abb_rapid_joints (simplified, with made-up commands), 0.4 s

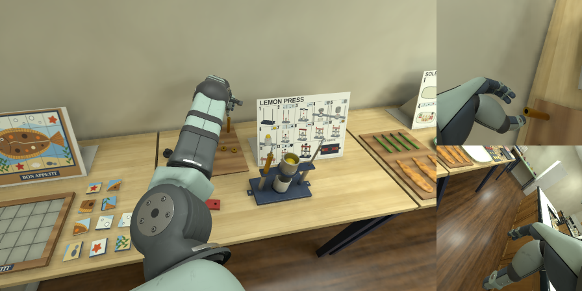R joints 167 22 31 129 52 -10 19, 444 -220 1182, 0 0 -100, 91 -42 0, 81, tips 13 -8 103, 20 86 105, 5 88 106, -9 34 55. L joints 111 51 -35 43 -23 -20 9, 456 742 994, -1 0 -100, -71 -70 1, 34, tips 12 -16 104, 20 -63 105, 5 -62 106, -8 -34 55. Torso joints 818. Base. Head 65 46. Camera 87 75 1552, 29 63 -73, 91 -42 0
T_ROB_R: MoveAbsJ [167.2,21.6,30.7,129.5,51.7,-9.5,19.0], v10, fine, tool0;
T_ROB_R: g_MoveTo 80.6;
T_ROB_R: Set_thumb [12.9,-8.4,103.5];
T_ROB_R: Set_index [20.1,85.8,105.4];
T_ROB_R: Set_middle [5.0,87.9,105.5];
T_ROB_R: Set_ring [-8.5,33.6,55.1];
T_ROB_L: MoveAbsJ [111.1,51.0,-35.0,42.8,-22.9,-20.4,9.1], v10, fine, tool0;
T_ROB_L: g_MoveTo 33.7;
T_ROB_L: Set_thumb [12.3,-16.1,104.4];
T_ROB_L: Set_index [19.7,-62.7,105.5];
T_ROB_L: Set_middle [4.9,-62.2,105.5];
T_ROB_L: Set_ring [-8.3,-33.7,55.3];
Set_torso [818.1];
Set_base [0.0,0.0,0.0];
Set_head [65.2,46.3];

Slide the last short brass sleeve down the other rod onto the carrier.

T_ROB_R: MoveAbsJ [167.2,21.5,30.8,129.4,51.7,-9.6,19.0], v10, fine, tool0;
T_ROB_R: Set_thumb [12.8,-8.4,103.5];
T_ROB_R: Set_index [20.1,87.5,105.5];
T_ROB_R: Set_middle [4.9,88.0,105.5];
T_ROB_R: Set_ring [-8.5,33.4,55.0];
T_ROB_L: MoveAbsJ [108.8,51.6,-33.3,41.6,-22.8,-20.0,9.3], v30, fine, tool0;
T_ROB_L: g_MoveTo 33.6;
T_ROB_L: Set_thumb [12.2,-17.0,104.4];
T_ROB_L: Set_index [19.7,-61.7,105.4];
T_ROB_L: Set_middle [4.9,-61.2,105.5];
T_ROB_L: Set_ring [-8.3,-33.6,54.6];
Set_base [-0.1,0.0,0.0];
